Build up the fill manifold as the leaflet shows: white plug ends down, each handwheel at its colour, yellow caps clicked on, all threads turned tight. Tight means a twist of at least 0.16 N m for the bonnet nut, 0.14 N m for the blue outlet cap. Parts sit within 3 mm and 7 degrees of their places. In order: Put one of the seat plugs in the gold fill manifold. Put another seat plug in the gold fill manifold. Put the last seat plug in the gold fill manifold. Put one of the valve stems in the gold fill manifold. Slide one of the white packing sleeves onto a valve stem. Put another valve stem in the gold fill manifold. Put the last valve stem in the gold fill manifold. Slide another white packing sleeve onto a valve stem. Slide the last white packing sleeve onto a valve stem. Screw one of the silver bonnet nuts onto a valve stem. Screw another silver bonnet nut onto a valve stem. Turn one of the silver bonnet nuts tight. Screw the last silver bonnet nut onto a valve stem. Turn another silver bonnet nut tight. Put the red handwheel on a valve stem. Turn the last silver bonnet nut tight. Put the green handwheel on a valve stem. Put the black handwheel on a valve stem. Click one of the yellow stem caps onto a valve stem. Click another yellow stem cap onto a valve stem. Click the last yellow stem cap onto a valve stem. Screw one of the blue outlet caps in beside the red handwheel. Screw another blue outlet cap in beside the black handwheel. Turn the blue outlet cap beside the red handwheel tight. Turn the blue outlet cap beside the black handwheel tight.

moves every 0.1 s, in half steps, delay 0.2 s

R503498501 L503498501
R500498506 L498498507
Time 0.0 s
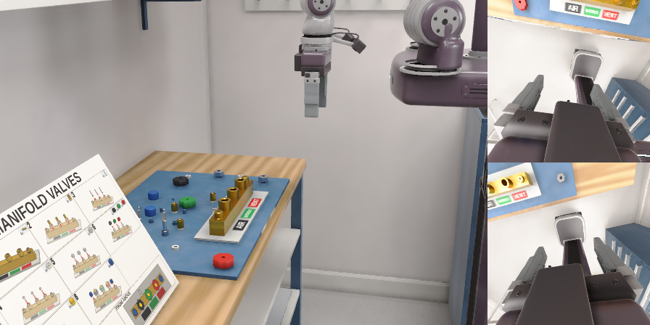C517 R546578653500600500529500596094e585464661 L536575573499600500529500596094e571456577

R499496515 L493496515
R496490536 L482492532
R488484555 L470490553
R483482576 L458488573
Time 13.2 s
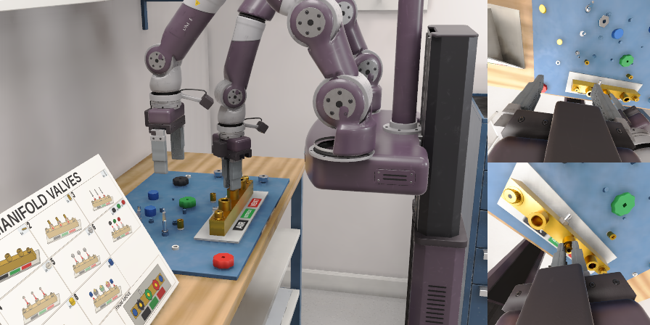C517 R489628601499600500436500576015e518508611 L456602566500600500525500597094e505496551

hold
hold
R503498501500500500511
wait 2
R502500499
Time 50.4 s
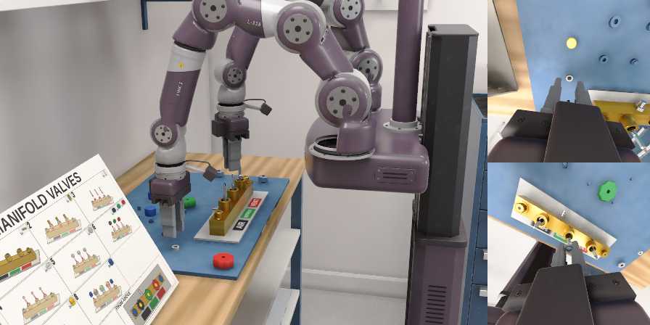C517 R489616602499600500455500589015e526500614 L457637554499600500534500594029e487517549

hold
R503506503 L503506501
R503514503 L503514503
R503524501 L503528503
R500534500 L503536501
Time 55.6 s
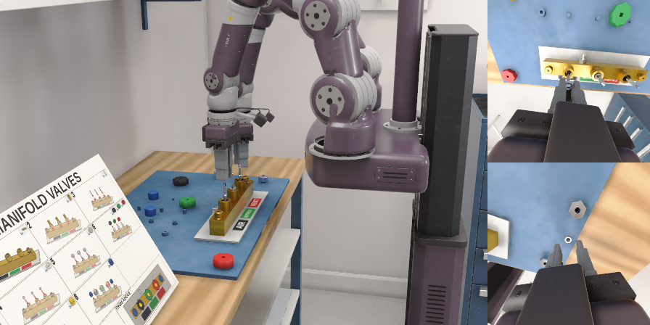C517 R494637677500600500469500595030e519516662 L485616585499600500534500594015e513498563

hold
R501498496 L501500496
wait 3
R501506497 L502504499
R501514497 L499514498
R499526498 L499526498
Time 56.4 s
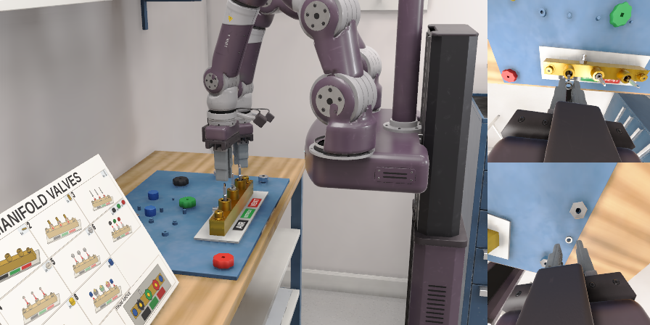C517 R494637676500600500469500595030e518516661 L485616584499600500534500594015e513498563

R499536498 L501534497
R501532497 L502538499
R501520497 L502536499
R501508497 L501528497
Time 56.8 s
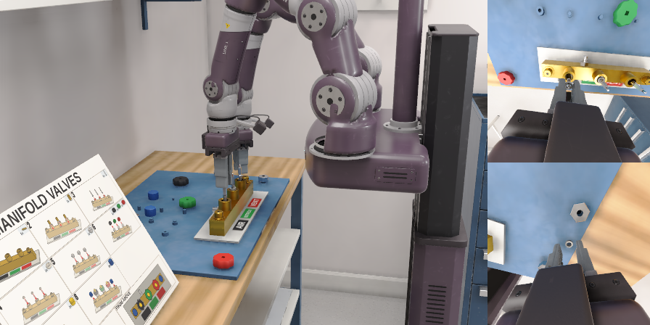C517 R494643676500600500469500595030e516521663 L485621584500600500534500594015e510501566

R503500497500500500483 L501518497
L501512497
R502498499 L501510497
R502498499500500500497
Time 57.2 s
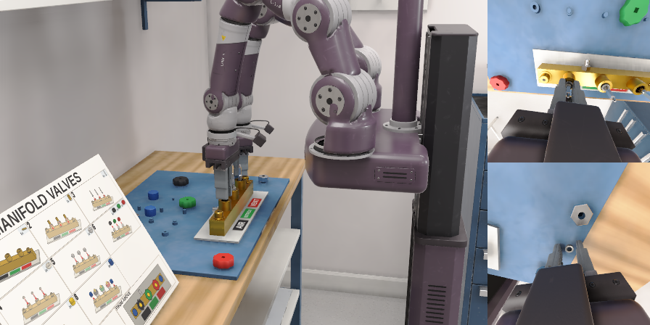C517 R494646676500600500469500595028e515523663 L485628584500600500534500594015e506506568

hold
L501500497
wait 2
R501490491 L501500497500500500510
R500476481
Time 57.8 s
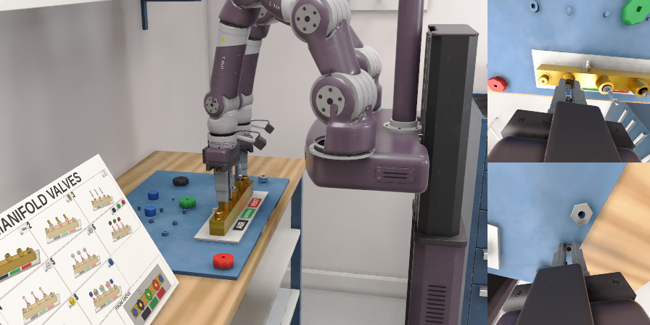C517 R494646676500600500469500595015e515523663 L485629584499600500534500594015e506507569

R500454460
R499436437 L502498499
R500418414500500500500 L501488497
R501410397 L501472497
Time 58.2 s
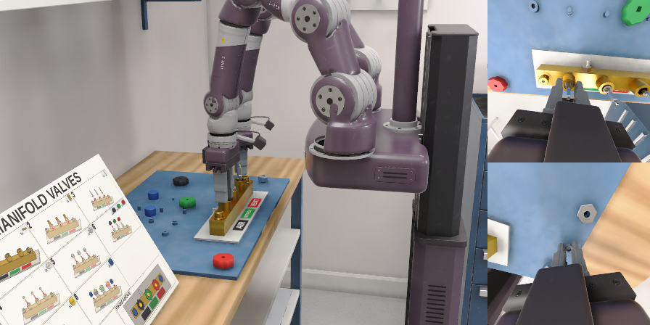C517 R494641672500600500469500595015e516518659 L485629584500600500534500594024e506507569

R502414388 L503450497
R502424386 L502438499
R500444389 L490446501500502500500
R499466391 L476464503500506500515
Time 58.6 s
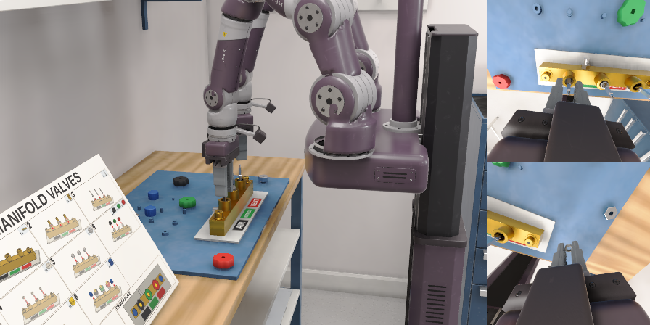C517 R494623652499600501469498595015e524503643 L485624584499600500534500594025e509503566

R498484402 L452482509500512500500
R499494416 L431494514500516500500
R500502441 L412502515500520500500
R501506464 L401508519500524500500
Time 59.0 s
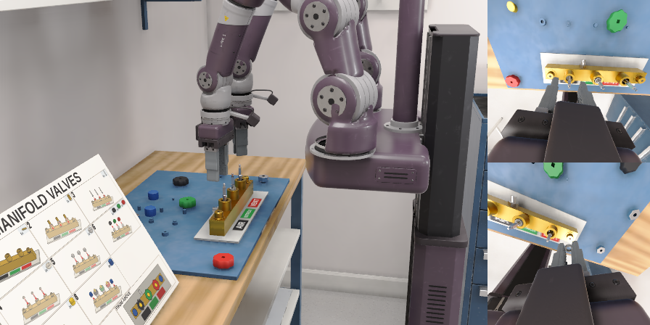C517 R494615631499600501469499595015e529497629 L481615585499600501537500593039e511499563

R501504483 L395524519499526503500
L393540519499526503500
L395556519501526502500
L397566518501526502500
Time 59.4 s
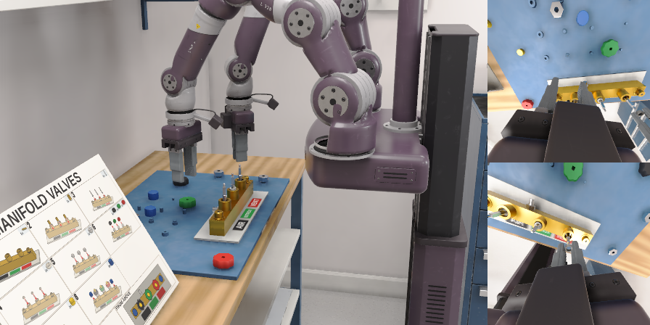C517 R494616620500600500469500595015e528498624 L459618588500600500554500584040e498508566

L408566514501522504500
L422558512501518504500
L447540511501514504500
L468524506501508504500
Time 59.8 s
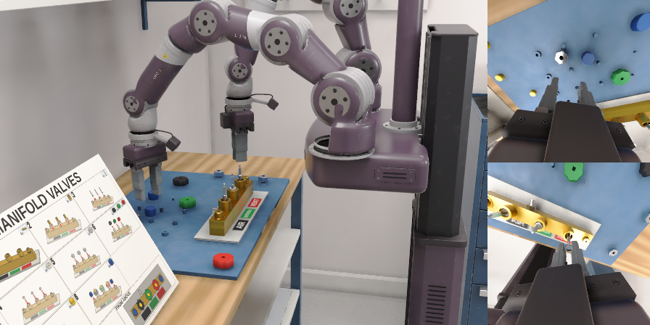C517 R494616620500600500469500595015e528498624 L437631592501600500568500573040e484527569

R504498499 L486510502
hold
L501498502
hold
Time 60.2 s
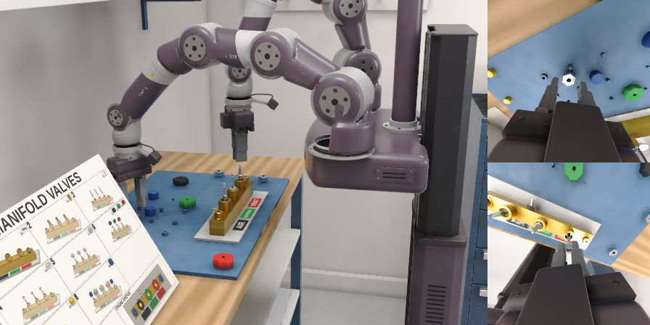C517 R494616620500600500469500595015e528497624 L428637593500600500573500568040e479537569

hold
hold
hold
hold
hold
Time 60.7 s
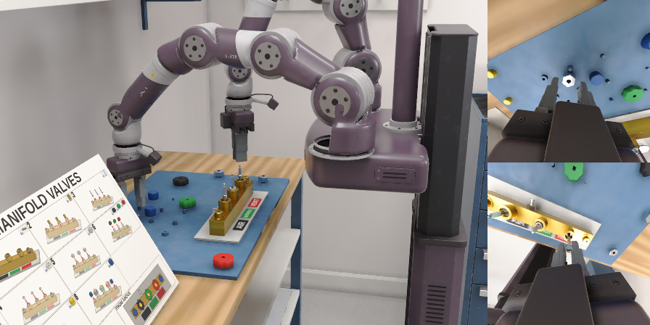C517 R494616620500600500469500595015e528498624 L428637593499600500573500568040e479537570

R503500501
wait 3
R502504499 L504504501
R501514497 L504512501
R499526498 L502522499
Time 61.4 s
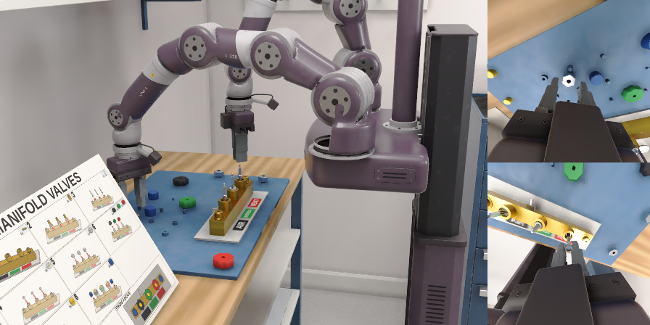C517 R494616620500600500469500595015e528498624 L428637593499600500573500568040e479537570

R500534500 L501530497
R502536499 L502526499
R502536499 L502516499
R504528499 L502506499
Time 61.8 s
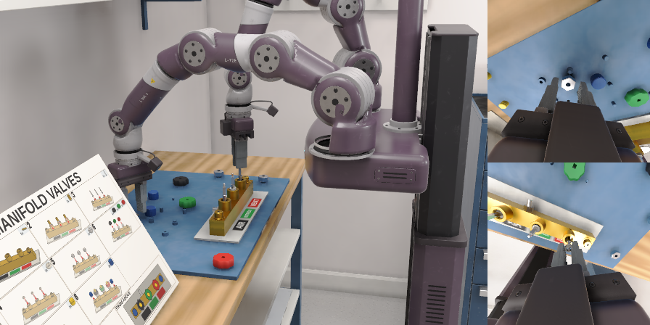C517 R494621620500600500469500595015e524501624 L428642593499600500573500568040e478541570

R504518501 L502500499500500500484
R502512499
R502510499
hold
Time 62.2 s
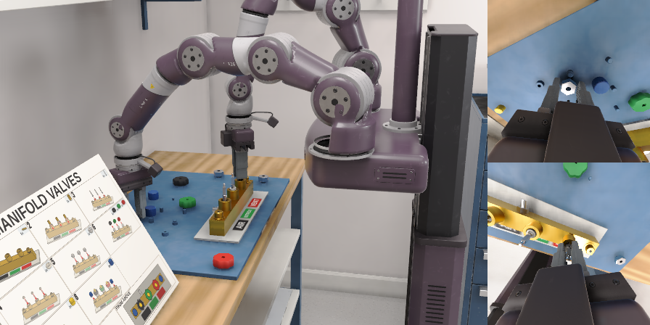C517 R494627620500600500469500595015e520506623 L428644593499600500573500568034e478543570

L502498499500500500496
hold
hold
R502500499500500500511
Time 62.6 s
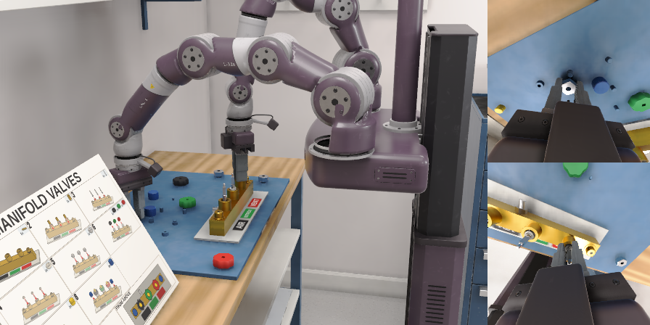C517 R494629620500600500469500595015e519507623 L428644593500600500573500568027e478543570

hold
hold
hold
hold
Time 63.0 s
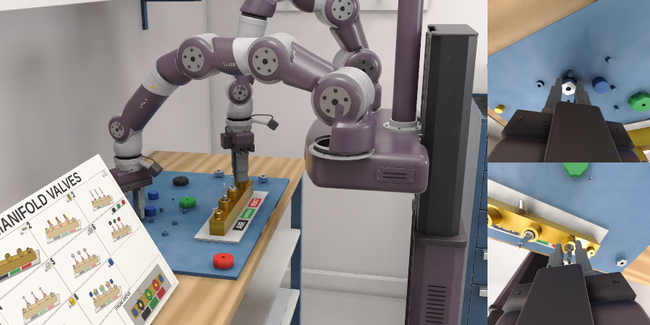C517 R494629620500600500469500595026e519507623 L428644593500600500573500568026e478543570

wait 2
R503492501
R503480501
R502460499
R502448499
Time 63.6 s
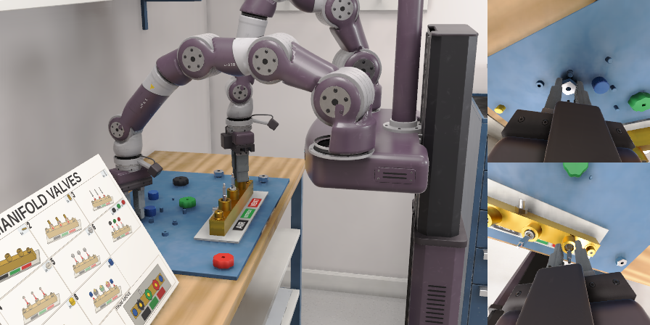C517 R494629620500600500469500595026e520506623 L428644593500600500573500568026e478543570

R500446500
R504454505
R508470518
R515486535500500500515
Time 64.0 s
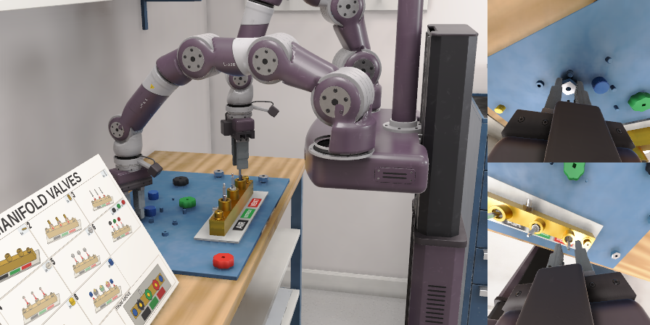C517 R494619620499600500469500595026e526500624 L428644593500600500573500568026e478543570

R524496555500502500500
R532502574
R535512585502502499500
R539528590502502499500
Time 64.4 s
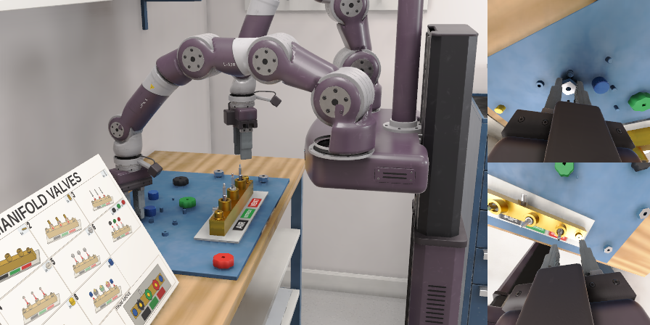C517 R496615626499600499469500595041e530496629 L428644593500600500573500568026e478543570

R540548592502502499500
R539566590502502499500
R537574583
R531570570503502501500
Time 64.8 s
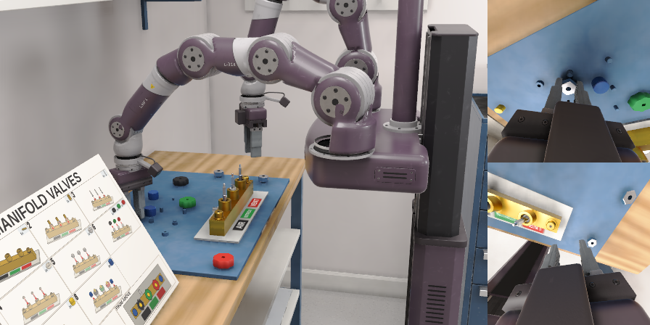C517 R504621647500600499471501596041e529499641 L428644593499600500573500568026e478543570

R522552550
R515530529504502501500
R510514512
R505504503
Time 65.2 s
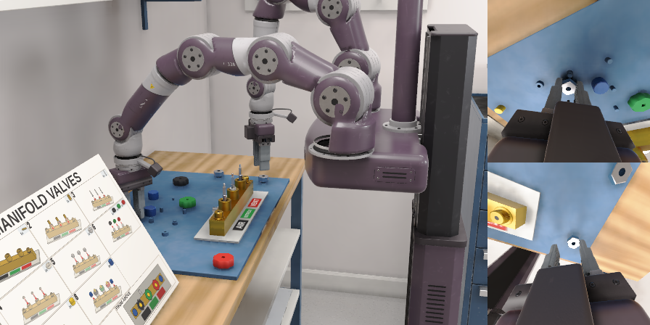C517 R509635662500600498472501596041e524510655 L428644594500600500573500568026e478543570

hold
R502498499500500500500
hold
hold
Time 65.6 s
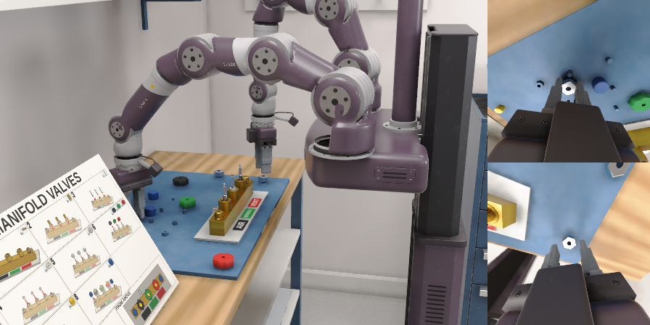C517 R510637664500600500472500596041e523512656 L428644593500600500573500568026e478543570

R502504499500498500500
R502512499500494500500
R502522499
R501530497
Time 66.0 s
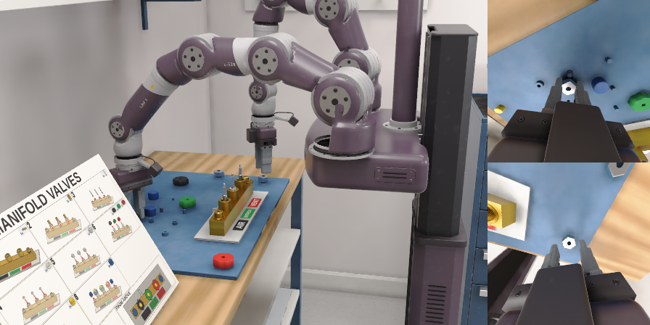C517 R511638664500600500472500596041e523512657 L428644593500600500573500568026e478543570

R499526498
R502516499
R502506499
hold
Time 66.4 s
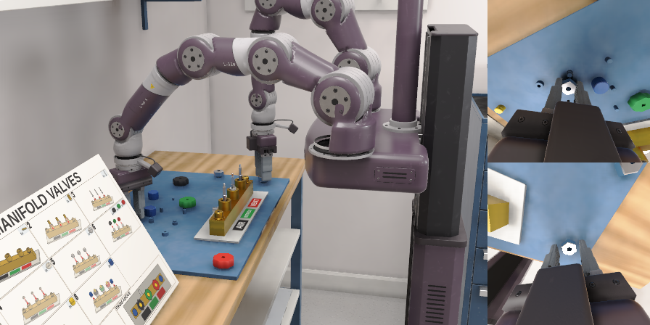C517 R510644664500600500470500595041e520517658 L428644593500600500573500568026e478543570

hold
R501498497500500500483
hold
R502498499
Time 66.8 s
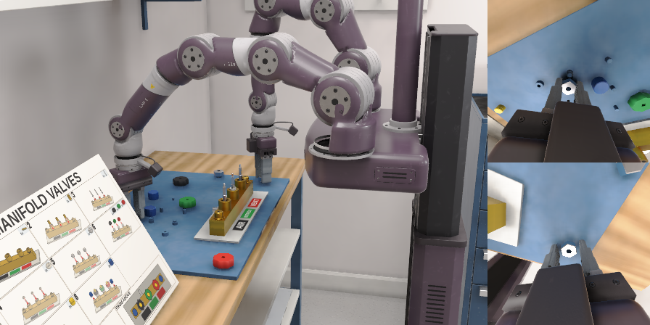C517 R510645664500600500470500595041e520518658 L428644593500600500573500568026e478543570

hold
hold
R501498497500500500496
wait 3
R500490494501490502500
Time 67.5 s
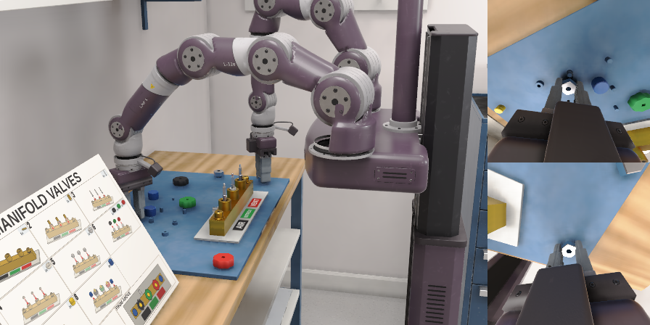C517 R510645664500600500470500595027e520518658 L428644593500600500573500568026e478543570

R497478484501478502500
R491458471500456500500e516464464
R485438459500432500500e524450448
R480422443500410500500e533440437
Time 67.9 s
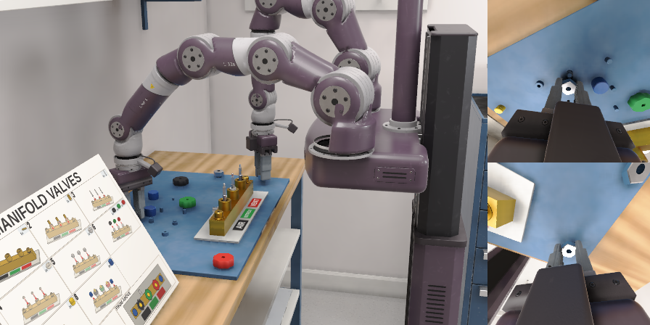C517 R510642662499600500459500591027e521516657 L428644593500600500573500568026e478543570

R474412433500394500500e533434433 Le498504501
R475414428499388498500
R473422429497386499500
R473440429497384499500
